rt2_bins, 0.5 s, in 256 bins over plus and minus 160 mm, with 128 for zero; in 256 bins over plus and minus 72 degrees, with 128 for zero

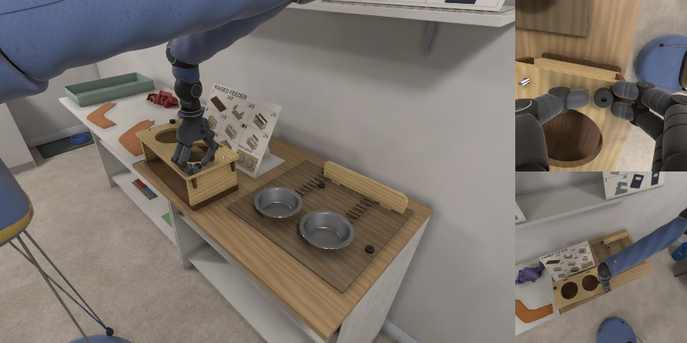R 608 -169 156, 0 0 -100, -99 12 0, 26, tips 0 -25 158, 15 24 160, -15 24 160. Base. Camera 55 -794 685, 68 48 -56, 57 -82 0

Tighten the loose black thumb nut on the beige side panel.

0 127 131 128 128 128 220 210 128 128 128 128 128 128 128 128 128 128 128 128
